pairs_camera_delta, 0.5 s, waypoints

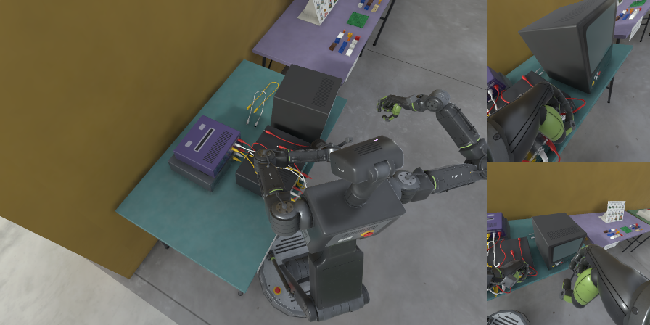R 583 -201 1250, -41 56 72, -27 -83 50, 11, tips 17 29 106, 17 65 108, 6 43 74, -10 40 66, -21 39 59. L 393 -54 1467, 27 35 90, 50 74 -44, 0, tips 18 -38 107, 19 -51 108, 6 -45 63, -10 -43 56, -22 -42 51. Base. Camera 1391, 0 -51 -86

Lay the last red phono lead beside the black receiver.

R: position x=+0 y=+0 z=+0 rotation rx=-0.1 ry=+0.0 rz=+0.0 grip=+1 thumb thumb_x=-1 thumb_y=+0 thumb_z=+0 index index_x=+0 index_y=+0 index_z=+0 middle middle_x=+0 middle_y=+0 middle_z=-1 ring ring_x=+0 ring_y=+0 ring_z=+0 little little_x=+0 little_y=+0 little_z=+0 | L: position x=+0 y=+8 z=+14 thumb thumb_x=+1 thumb_y=-10 thumb_z=-6 index index_x=+2 index_y=+9 index_z=-6 middle middle_x=+0 middle_y=+0 middle_z=+0 ring ring_x=+0 ring_y=+1 ring_z=+0 little little_x=+0 little_y=+0 little_z=+0 | base forward=+0 left=+0 turn_left=+0.0
